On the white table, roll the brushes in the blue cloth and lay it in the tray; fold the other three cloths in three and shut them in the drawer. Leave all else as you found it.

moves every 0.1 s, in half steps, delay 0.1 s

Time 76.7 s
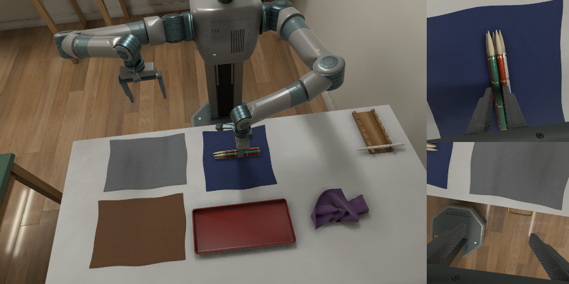C559 R421716437500600500401500488128e348670473 L518760393500600500490500599022e594672425

hold
hold
hold
L502494501
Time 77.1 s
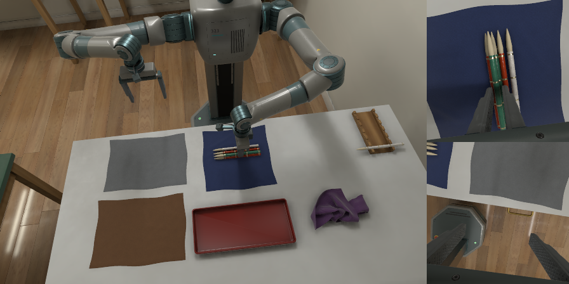C559 R421716437500600500401500488128e348670473 L518760393500600500490500599018e594672425

L504488501
L506482502
L507478503499500502503
L517472505
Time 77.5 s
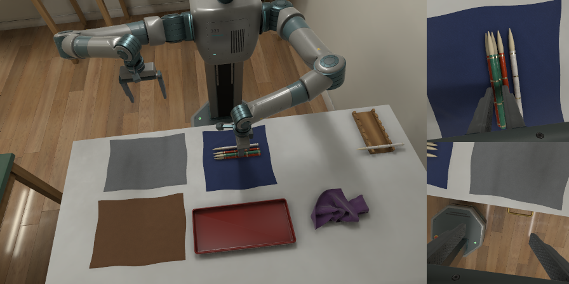C559 R421716437500600500401500488128e348670473 L518758393500600500490500599022e595671426

L530466506500500500503
L548460509e538472518
L565458511
L579460512
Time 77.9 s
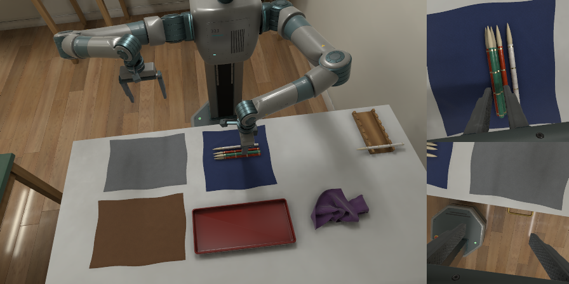C559 R421716437500600500401500488128e348670473 L524753394500600500490500599025e600667428

L587468514
L591476511
L595484510500500500503
L600490510e578494542
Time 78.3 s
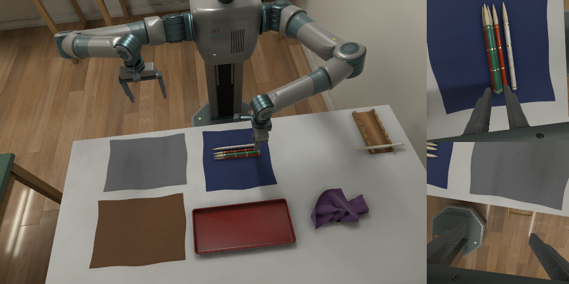C559 R421716437500600500401500488128e348671473 L538748395500600500490500599027e613666434

L607494508
L614494507
L621494505
L628494504
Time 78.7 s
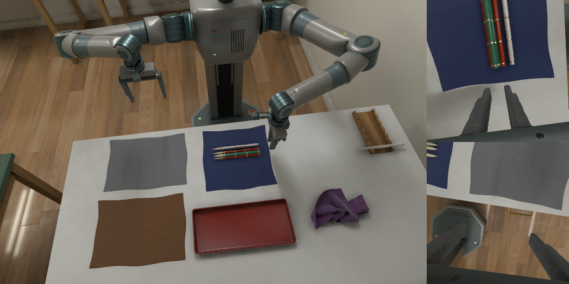C559 R421716437500600500401500488128e348670473 L556748396500600500490500599028e626665442

L632494504e579506562
L635494502e577506566
L640494500e574506568
L643496499500498500500e571514570
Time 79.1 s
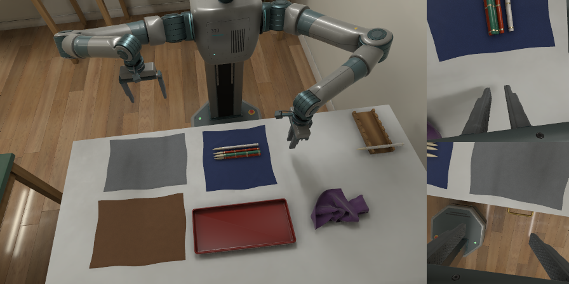C559 R421716437500600500401500488128e348670473 L577747396499600500490500599028e639667453

L646498501e564514567
L646498501e559514567
L646496501e551510561
L644496500
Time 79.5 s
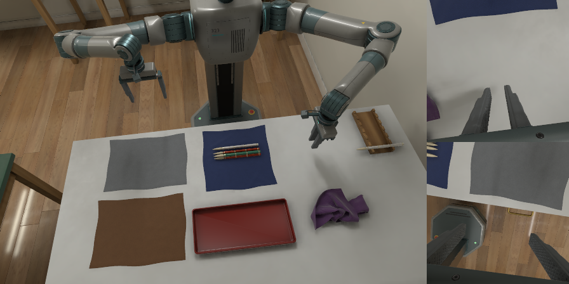C559 R421716437500600500401500488128e348670473 L600747395499600500489500599028e650669464

L643496499
L640498500
L637498501499498497500
L635498502e524508538
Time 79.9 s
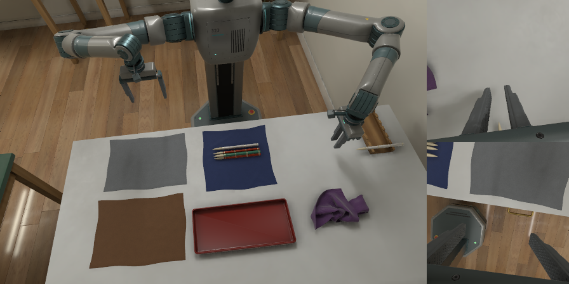C559 R421716437500600500401500488128e348670473 L622746395499600500489500599028e656671473

L630498503
L623496504
L616498506
L609498507
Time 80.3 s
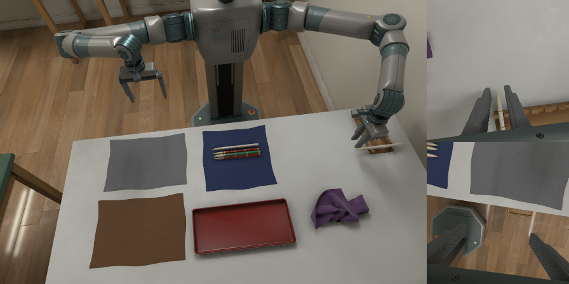C559 R421716437500600500401500488128e348670473 L642746395499600500488500599028e660673479

L604500509
L597504511e506504511
L594512514
L589522514
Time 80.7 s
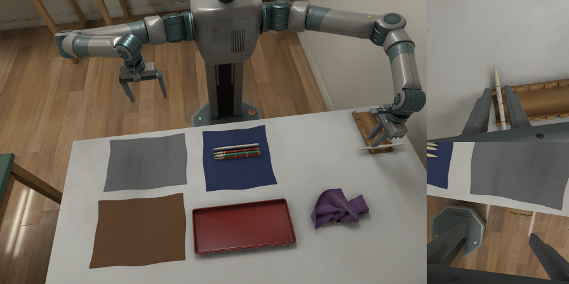C559 R421716437500600500401500488128e348670473 L659747396499600500488500599028e661674482

L585532515
L570538513
L554538511
L534538507
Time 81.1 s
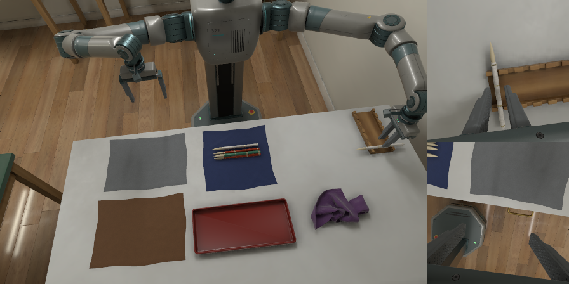C559 R422715437500600500401500488128e348670473 L671753398499600500488500599028e662677483

L517534505
L506532502
L501528503
L499524502
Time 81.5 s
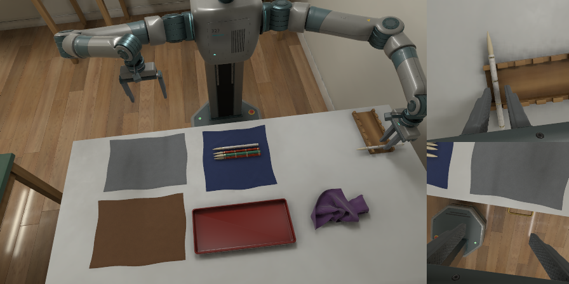C559 R421716437500600500401500488128e348670473 L673758399500600500488500599028e662680483

L499520502
hold
hold
hold
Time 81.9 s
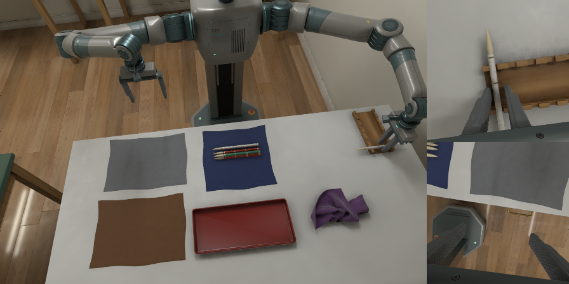C559 R421716437500600500401500488128e348670473 L673761399500600500488500599028e662681483

hold
hold
hold
L497498503
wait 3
L497498501500500500481
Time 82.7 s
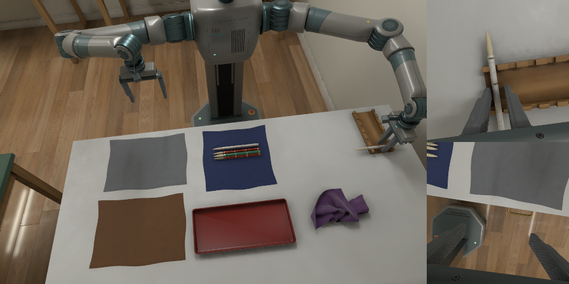C559 R421716437500600500401500488128e348670473 L673761399500600500488500599028e662681483

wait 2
L499498502
hold
L499498502500500500497
L499498502500500500497
L499498502500500500497
L499498502500500500497
L499498502500500500497
L499498502500500500497
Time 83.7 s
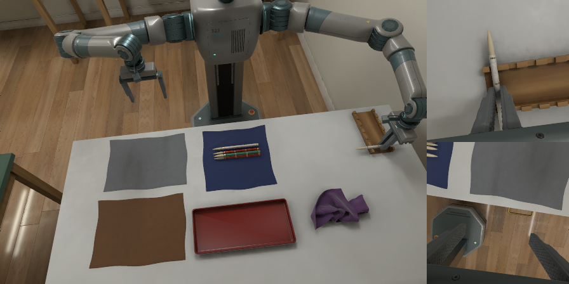C559 R421716437500600500401500488128e348670473 L673761399500600500488500599011e662681483

L499494502500500500497
L499486502500500500497
L499476502500500500497
L499468502500500500497e497484497
L499466502500500500497e497484497
L499464502500500500497e497484497
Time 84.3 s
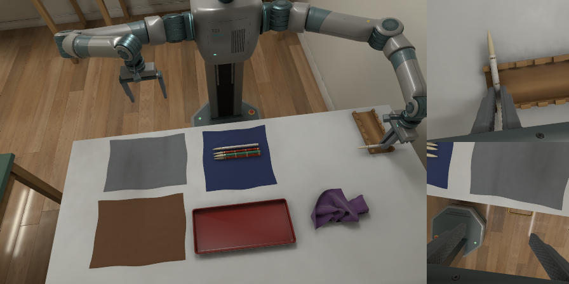C559 R422715437500600500401500488128e348670473 L673758399500600500488500599011e662679483

L490464503500500500497e497482501
L475460503500500500497e499482504
L448460505500500500497
L422458507500500500497
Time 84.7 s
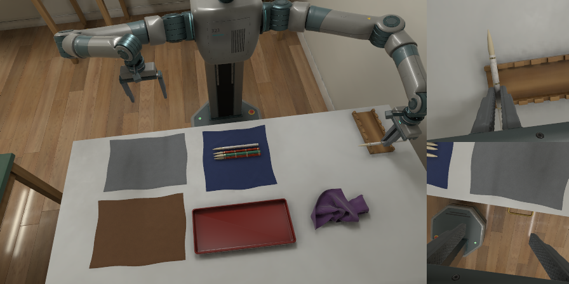C559 R422716437500600500401500488128e348670473 L671753399500600500488500599011e662676484

L399462509500500500497
L384468509500500500497
L380478510500500500497e494484489
L380488510502500501497
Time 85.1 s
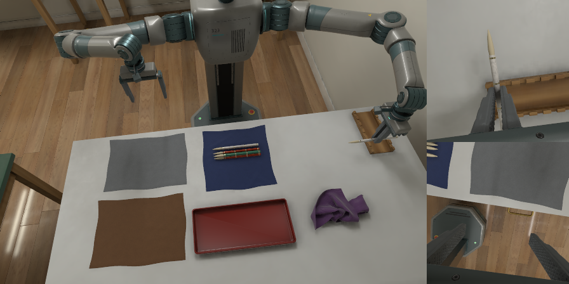C559 R421715437500600500401500488128e348670473 L655747400500600499488501599011e663674485

L382494511501500503497
L382496511501500503497
L377498511499500502497
L373498511499500502497e480488464
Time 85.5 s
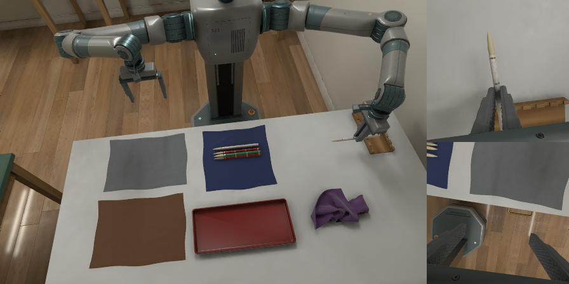C559 R421716437500600500401500488128e348670473 L636746401500600500488500599011e661673482

L368500512499502502497e476484458
L366498513502502501497
L364500512502502501497
L361500513502500501497
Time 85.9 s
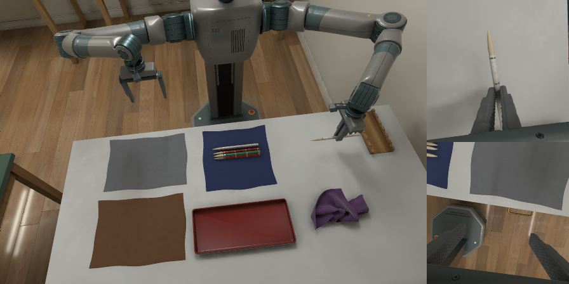C559 R421715437500600500401500488128e348670473 L615746402501600500488500599011e657670475

L361502513501500503497e455486435
L361500513499500502497
L361500513499500502497
L362502511499502502497
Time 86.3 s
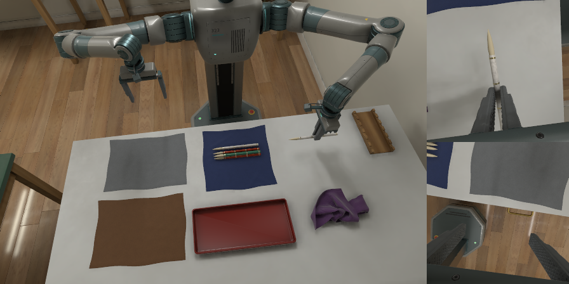C559 R421716437500600500401500488128e348670473 L593747404500600500489500599011e649668464

L362502511501502503497e430488422
L364502510501502503497e424488422
L368504512500500500497e422486426
L373504511500500500497e421490429
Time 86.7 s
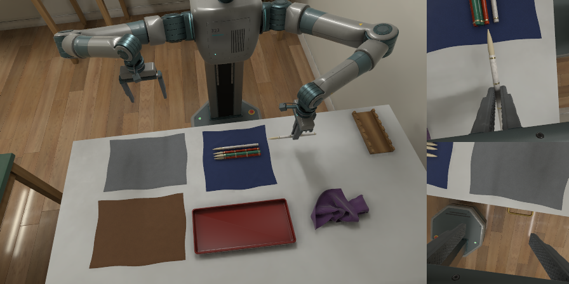C559 R421716437500600500401500488128e348670473 L571747405500600500489500599011e638665452

L375504510499500502497
L380504508499500502497
L385504508499500502497
L392506506499502502497
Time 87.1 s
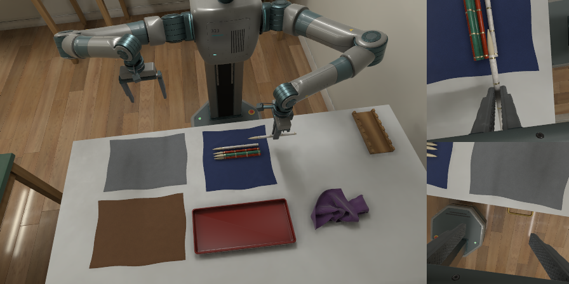C559 R421716437500600500401500488128e348670473 L551748406500600500489500599011e625665441

L399506505499502502497e417498449
L408506504500500500504
L412508504500500500500
L417514503
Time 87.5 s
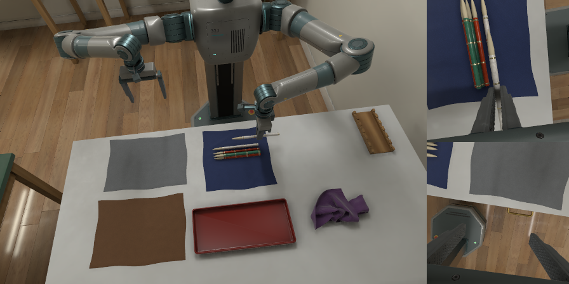C559 R421716437500600500401500488128e348670473 L535749407500600500490500599011e612664434

L419524502
L425534500
L434540499
L449540499
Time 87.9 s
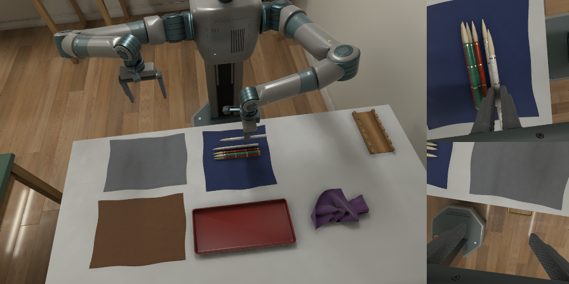C559 R421716437500600500401500488128e348670473 L522754407501600500490500599011e600668428

L465538501
L480534501e476518490
L490528503
L497522503
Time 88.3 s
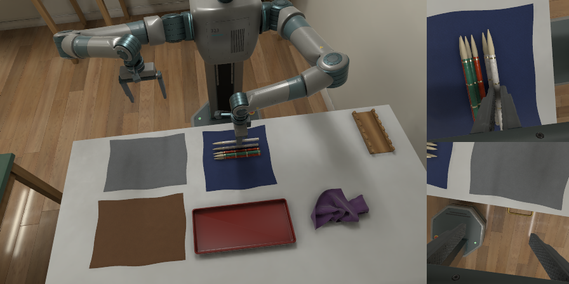C559 R421716437500600500401500488128e348670473 L516760406500600500490500599011e596671426

L501514503
hold
L501504503
hold
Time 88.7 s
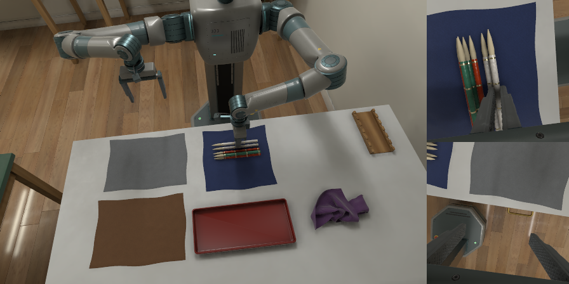C559 R421716437500600500401500488128e348670473 L516762406500600500490500599011e595672426

hold
hold
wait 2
L504498501
L506498502
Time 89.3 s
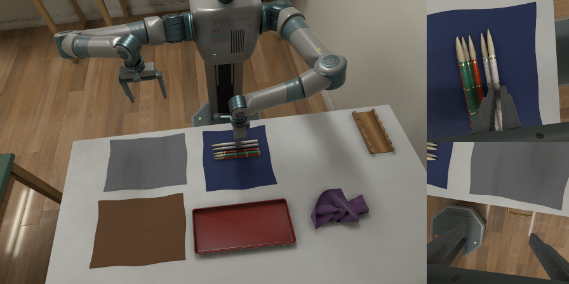C559 R421716437500600500401500488128e348670473 L516763406500600500490500599011e595672426

hold
hold
hold
hold
L501498503500500500510
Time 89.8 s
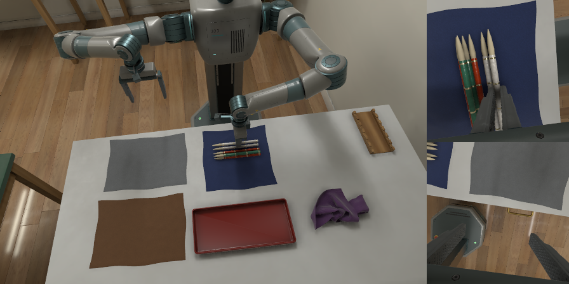C559 R421716437500600500401500488128e348670473 L516763406500600500490500599011e596672426

L501498503500500500507
hold
hold
hold
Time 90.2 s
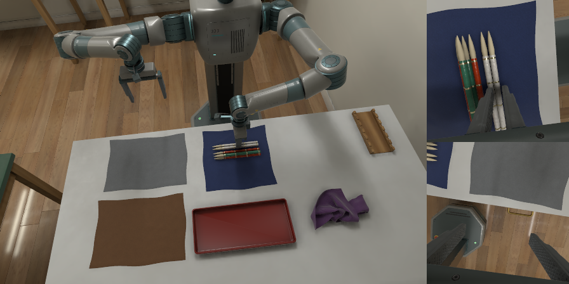C559 R421716437500600500401500488128e348670473 L516763406500600500490500599018e596672426

hold
L504490501
L504482501
L506472502
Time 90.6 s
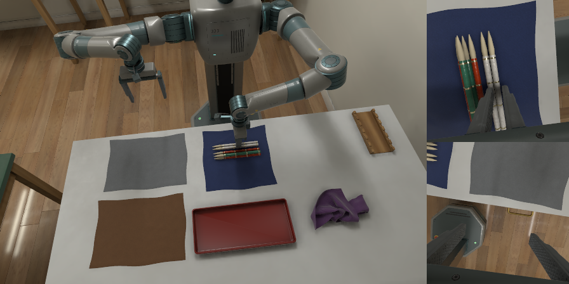C559 R421716437500600500401500488128e348670473 L516762406500600500490500599018e596672426

L507470505499500502504
L513468510
L521470517500500500507
L531470530
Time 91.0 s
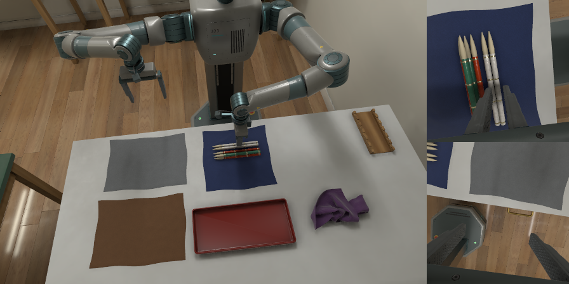C559 R421716437500600500401500488128e348670473 L517758407500600500490500599029e598669427

L539472542500500500507
L545474548
L546476551500500500504
L543478548
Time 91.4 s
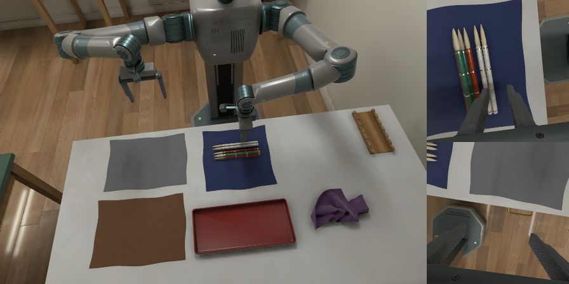C559 R421716437500600500401500488128e348671473 L523754413500600500490500599040e606666431

L536482538
L524488527e523490512
Le509492506
hold
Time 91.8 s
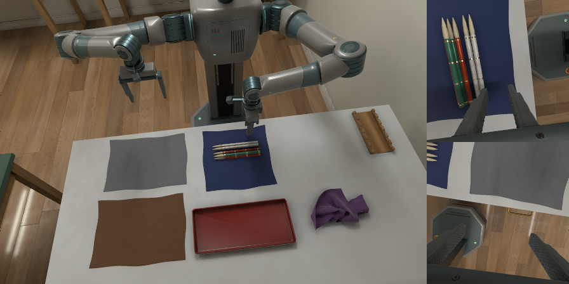C559 R421716437500600500401500488128e348671473 L528751418500600500490500599040e610664433

hold
hold
hold
R513504501500508500495 L503500503
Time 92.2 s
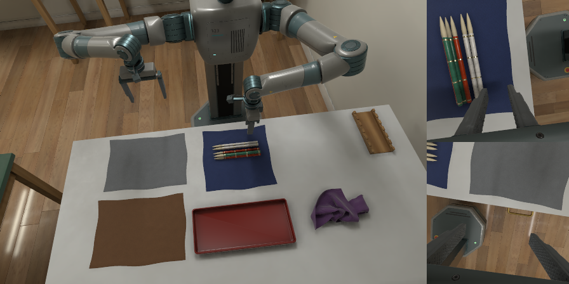C559 R421716437500600500401500488128e348670473 L529751419500600500490500599040e610663433

R525510497500516500489
R536516495500524500500 L505500504
R544518492500528500493 L506500502
R549520492500532500500 L507500505
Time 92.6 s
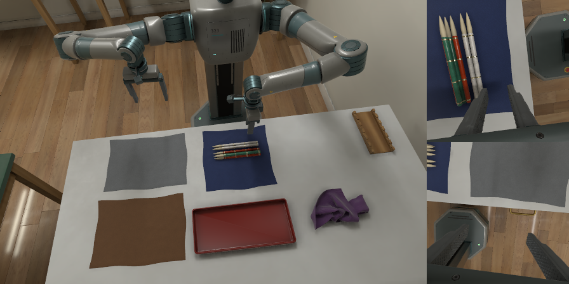C559 R425718436500600500400500499110e350669469 L529751419500600500490500599040e610664433

R553522491500536500492 L507500505
R558524491500538500500e535478445 L507500505
R561526488498542499491e538476444 L507500505
R565528487498544499500 L507500505
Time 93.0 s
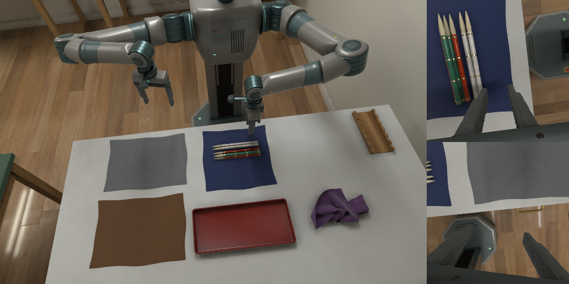C559 R434722434500600500402500519093e355666461 L530751419500600500490500599040e611664434

R567530488498544499491 L507502505
R567532488500546500500 L507502505
R570532487500546500491 L509502506500500500497
R571532485500548500500
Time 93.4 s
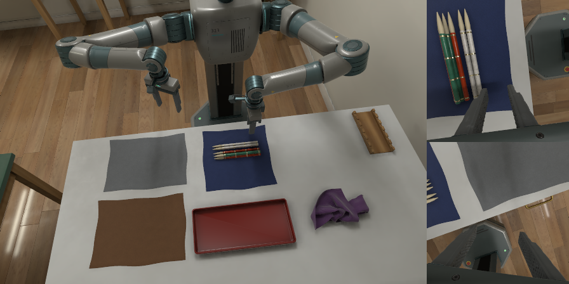C559 R445727431499600500410499543075e363663450 L531752420500600500490500599037e612664434

R571532485498548499492e558488435 L509500506
R571534485498548499500e560490438 L507500505
R570534487498546499493e561494438 L506502507
R568536486498544499500e562496441 L506502507
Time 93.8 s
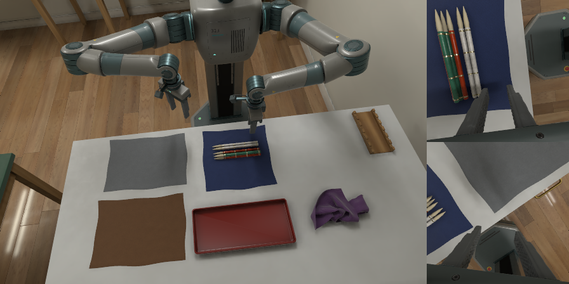C559 R455733429499600500425499566060e372661440 L532752420500600500490500599037e613664434

R567534488499544497494 L507502505
R564536487499542497500 L507502505
R561536488501540498496 L507502505
R557534486500536500500 L504502506
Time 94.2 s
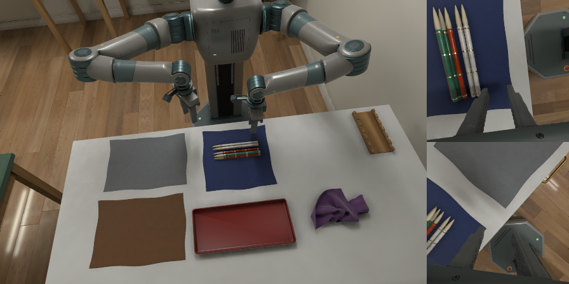C559 R466739426500600500442500582050e382661431 L532753421500600500490500599037e614665435

R554536489500534500497 L504504506
R551536490498530499500 L504506506
R549538490498528499496 L504508506
R549540490498528499500e551516464 L503512508
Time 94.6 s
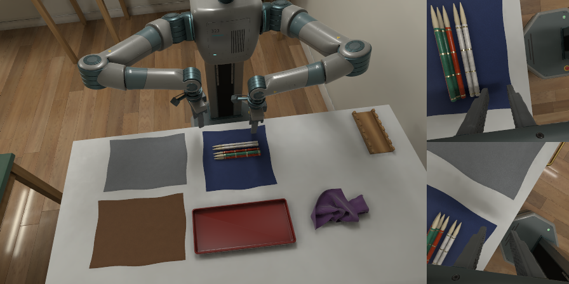C559 R473744424499600500456499590043e389663426 L533754421500600500490500599037e614665435

R548544489498528499500e553520465 L503516508
R548546489498528499500e552522467 L503520508
R546548488500526500496e549526468 L503522508
R545546490501524498500 L501524507
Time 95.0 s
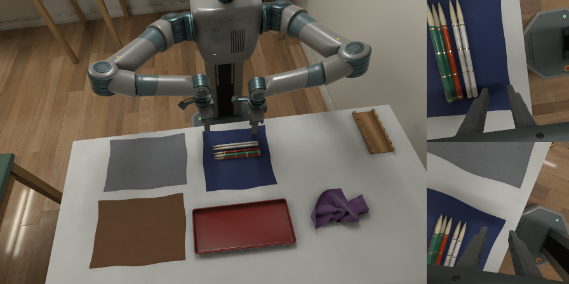C559 R481752422499600500472500596039e399666419 L533757422500600500490500599037e614667435

R542544491501524498500 L501524507
R538542492498522499500 L502524505
R533538492498518499497 L502522505
R530532495498514499500 L500518504
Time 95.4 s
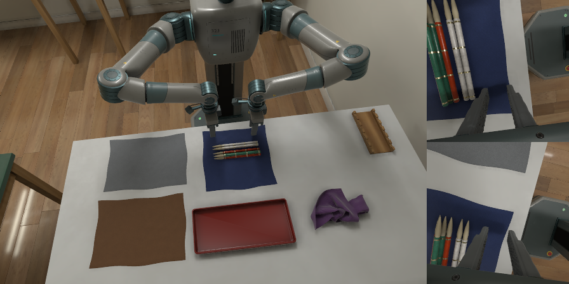C559 R488760420500600500484500599036e406671415 L534761423500600500490500599037e614670434

R524524494498512499500 L500512504
R516514498
L500502504
R502502501500502500500
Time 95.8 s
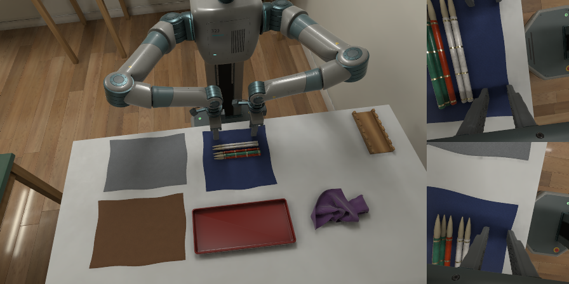C559 R491763419500600500489500599036e409673414 L534763423500600500490500599037e614671434

hold
hold
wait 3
R500496504
hold
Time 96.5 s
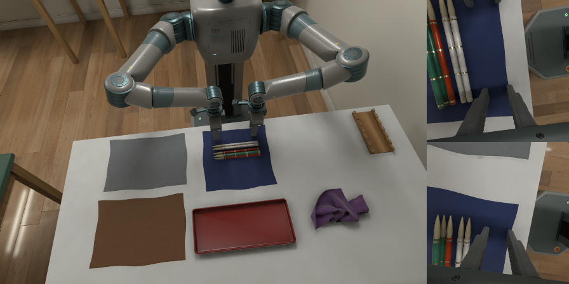C559 R491763419500600500490500599036e410673413 L534763423500600500490500599037e614671434

hold
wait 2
R499500502 L499502502
R499504502 L499504502
R499508502 L499508502
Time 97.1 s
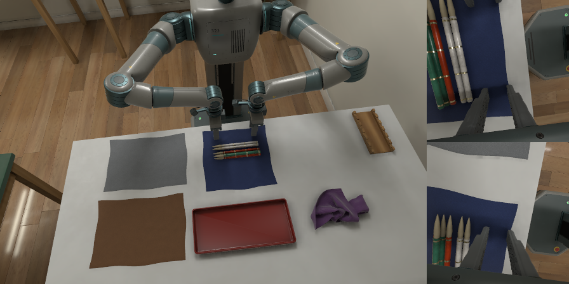C559 R491763419500600500490500599036e410673413 L534763423500600500490500599037e614671434

R501510503 L499510502
R501510503 L501512503
R501510503 L501512503
R499510502 L502510501
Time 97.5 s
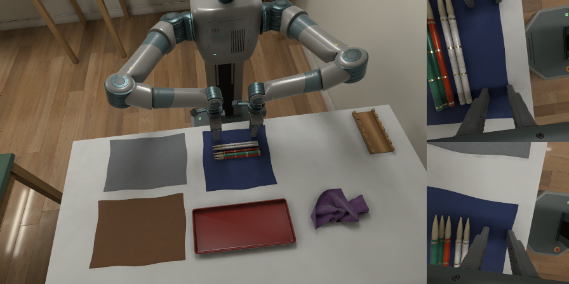C559 R491765419500600500490500599036e410675413 L534765423500600500490500599037e614673433

R499508502 L500508500
hold
hold
R501502498500500500494 L501504498500500500493
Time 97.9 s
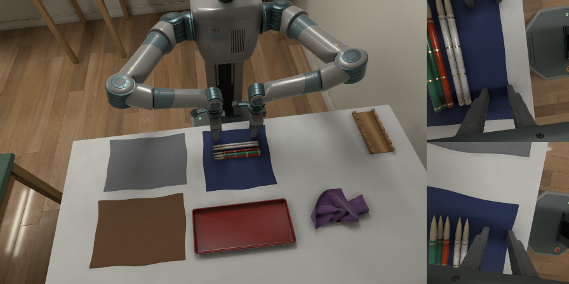C559 R491765419500600500490500599036e410675413 L534765423500600500490500599037e614673433

R500502496500500500490 L501502496500500500490
R500502494 L502502494
R500502494500500500493 L502502494500500500492
R501502492 L501502492
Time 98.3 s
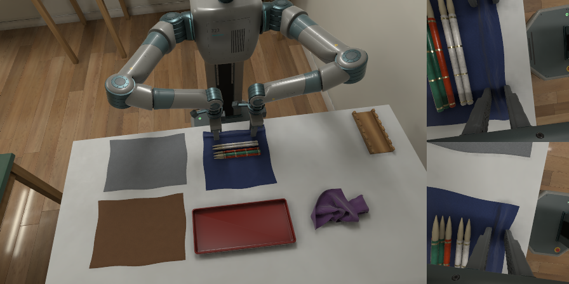C559 R491765419500600500490500599019e410675413 L534765423500600500490500599020e614673433

R500502494500500500495 L501502492498500499496
R500502494 L501502492
R500502494498500499495 L503502493498500499495
R501502492 L503502493
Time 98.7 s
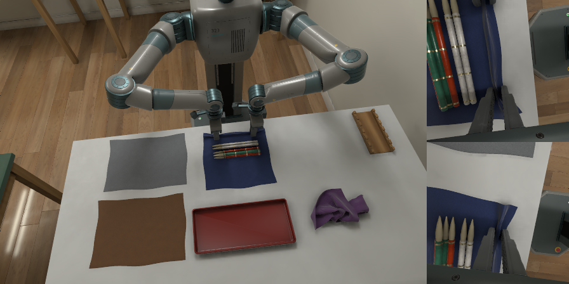C559 R491765417500600500490500599009e410675413 L534765421500600500490500599011e614673433

R501502492500500500497 L503502493500500500497
R501502492 L501502492
R500502494500500500503
L501502496
